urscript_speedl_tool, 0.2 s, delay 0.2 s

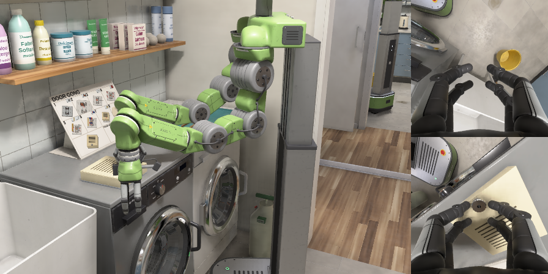R -292 660 1525, -3 100 6, -86 1 -50, 31, tips 18 -24 146, 18 24 147, -18 23 146, -18 -23 146. L -217 624 1126, 2 100 -9, 14 -9 -99, 25, tips 18 20 146, 18 -20 147, -18 -20 146, -18 20 146. Base. Camera 1573, 0 34 94, 100 0 0

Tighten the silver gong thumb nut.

speedl(in_tool([0.007, 0.033, 0.001, -0.11, 0.01, -2.14]), a=5) # right
rq_move(191) # right
set_thumb([0.000, 0.000, 0.000]) # right
set_index([0.000, 0.000, 0.000]) # right
set_middle([0.000, 0.000, 0.000]) # right
set_ring([0.000, 0.000, 0.000]) # right
speedl(in_tool([0.000, 0.000, 0.000, 0.00, 0.00, 0.00]), a=5) # left
rq_move(206) # left
set_thumb([0.000, 0.000, 0.000]) # left
set_index([0.000, 0.000, 0.000]) # left
set_middle([0.000, 0.000, 0.000]) # left
set_ring([0.000, 0.000, 0.000]) # left
set_base([0.000, 0.000, 0.00])
